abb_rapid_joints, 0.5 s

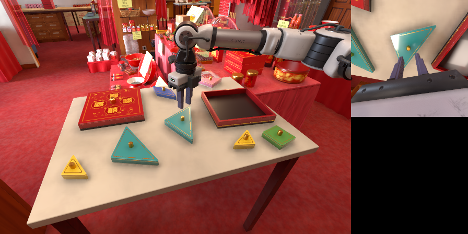R joints 14 92 -87 91 -88 93 -140, 711 293 109, 0 0 -100, 60 -80 0, 30. Torso joints 614. Base. Camera 200 389 441, 79 -10 -61, -13 -99 -1
MoveAbsJ [13.6,92.0,-86.6,90.6,-87.7,93.3,-139.7], vmax, fine, tool0;
g_MoveTo 29.9;
Set_torso [614.2];
Set_base [0.0,0.0,0.0];

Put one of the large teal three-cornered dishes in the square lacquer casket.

MoveAbsJ [13.7,91.7,-87.0,90.9,-88.2,92.9,-139.5], vmax, fine, tool0;
